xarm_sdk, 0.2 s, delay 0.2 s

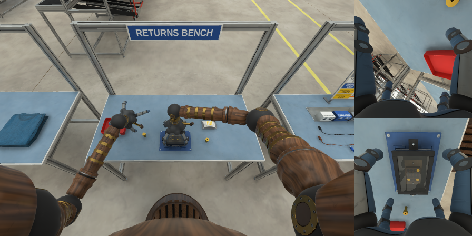R 592 11 103, 1 0 -100, -71 70 -1, 185, tips 0 -102 179, 102 0 179, 0 102 179, -102 0 179. L 701 332 172, 64 10 -76, -71 -30 -64, 195, tips 0 109 179, 136 0 166, 0 -109 179, -145 0 158. Base. Camera 109 1 1024, 56 0 -83, -1 -100 0
right.set_servo_cartesian([591.5, 11.0, 102.8, -179.6, 0.1, -134.5])
right.set_gripper_position(805)
right.move_thumb(0.0, -102.4, 178.6)
right.move_index(102.1, -0.1, 179.3)
right.move_middle(-0.3, 102.2, 178.5)
right.move_ring(-102.3, 0.1, 178.8)
left.set_servo_cartesian([701.0, 332.0, 171.6, -140.0, -7.1, -73.1])
left.set_gripper_position(850)
left.move_thumb(0.0, 109.5, 178.9)
left.move_index(135.6, 0.1, 166.3)
left.move_middle(0.0, -108.7, 179.2)
left.move_ring(-145.3, 0.0, 158.2)
base.move(0.0, 0.0, 0.0)

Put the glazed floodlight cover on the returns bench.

right.set_servo_cartesian([591.8, 10.8, 88.6, -179.6, 0.1, -134.5])
right.set_gripper_position(803)
right.move_thumb(0.0, -102.7, 178.6)
right.move_index(102.3, -0.1, 179.3)
right.move_middle(-0.3, 102.9, 179.3)
right.move_ring(-102.4, -0.1, 179.1)
left.set_servo_cartesian([701.1, 332.1, 171.5, -140.0, -7.1, -73.1])
left.move_thumb(0.0, 109.8, 179.3)
left.move_index(142.6, 0.1, 160.3)
left.move_middle(0.0, -109.4, 179.0)
left.move_ring(-145.2, 0.0, 158.0)
base.move(0.1, 0.0, 0.0)
